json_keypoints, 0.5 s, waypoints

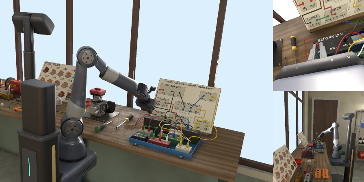R 449 -273 143, 70 0 -71, -1 -100 0, 11. Base. Camera -975 -823 674, 88 40 -26, 43 -90 7
{"arm": {"points": [365.2, -272.8, 228.4, 449.5, -257.8, 143.0, 449.3, -288.4, 142.9]}, "base": [0.0, 0.0, 0.000]}

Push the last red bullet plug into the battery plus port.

{"arm": {"points": [351.6, -250.1, 281.4, 430.7, -244.6, 190.8, 432.0, -264.5, 193.0]}, "base": [0.0, -0.2, 0.000]}
